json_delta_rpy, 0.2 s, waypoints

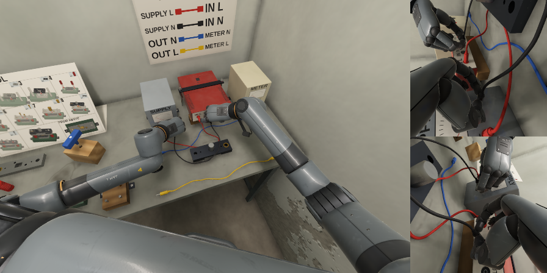R 607 98 65, 44 36 -83, -30 92 24, 0, tips 17 34 108, 25 55 110, 6 46 63, -14 43 56. L 534 245 66, 59 47 -66, -63 78 -1, 0, tips 15 -35 108, 25 -56 110, 6 -45 63, -14 -43 56. Base. Head 12 55. Camera 121 15 635, 56 12 -82, 21 -98 0

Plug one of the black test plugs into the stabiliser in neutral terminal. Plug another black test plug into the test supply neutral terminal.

{"right": {"position": {"x": 7.3, "y": 4.5, "z": -0.3}, "rotation": {"roll": 0.0, "pitch": 0.0, "yaw": -0.2}, "thumb": {"thumb_x": 3.1, "thumb_y": 10.4, "thumb_z": -5.2}, "index": {"index_x": -1.0, "index_y": -12.4, "index_z": -8.5}, "middle": {"middle_x": 0.0, "middle_y": 0.0, "middle_z": 0.1}, "ring": {"ring_x": -0.1, "ring_y": 0.0, "ring_z": 0.1}}, "left": {"position": {"x": 6.1, "y": 3.5, "z": 0.1}, "grip": 0.01, "thumb": {"thumb_x": 3.3, "thumb_y": -10.2, "thumb_z": -5.1}, "index": {"index_x": -1.0, "index_y": 10.0, "index_z": -6.0}, "middle": {"middle_x": 0.0, "middle_y": 0.0, "middle_z": 0.4}, "ring": {"ring_x": 0.0, "ring_y": 0.0, "ring_z": -0.1}}, "base": {"forward": 0.2, "left": 0.0, "turn_left": 0.0}, "head": {"pan": -0.1, "tilt": 0.0}}
